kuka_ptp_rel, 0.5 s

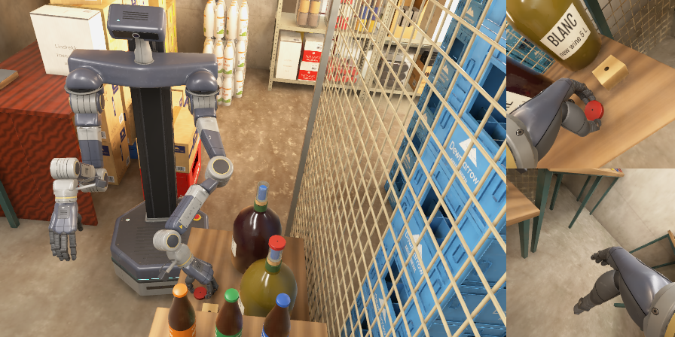R joints 0 29 1 104 0 -96 -1, 531 -198 181, 0 0 -100, 100 0 0, 96, tips 15 -12 123, 21 106 124, 4 106 125, -13 107 122, -28 104 102. L joints 6 64 -86 37 34 -83 113, 633 188 15, 2 -1 -100, -32 -95 0, 38, tips 15 -19 124, 24 -72 125, 6 -73 125, -10 -40 64, -21 -39 58. Torso joints 421. Base. Camera 1356 174 1111, -78 16 -61, 14 99 9

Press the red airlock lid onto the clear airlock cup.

R: PTP_REL {A1 0.00, A2 -0.07, A3 0.00, A4 0.04, A5 0.00, A6 0.05, A7 0.00}
L: PTP_REL {A1 2.47, A2 1.92, A3 -1.65, A4 4.84, A5 1.54, A6 -2.37, A7 -0.23}
L: GRIP(22.6)
L: SET_thumb({thumb_x 0.8, thumb_y -2.8, thumb_z -0.6})
L: SET_index({index_x 0.0, index_y 2.2, index_z -1.4})
L: SET_middle({middle_x 0.0, middle_y 2.5, middle_z -0.6})
L: SET_ring({ring_x 0.1, ring_y 0.1, ring_z -3.9})
L: SET_little({little_x 0.3, little_y -0.1, little_z -3.2})
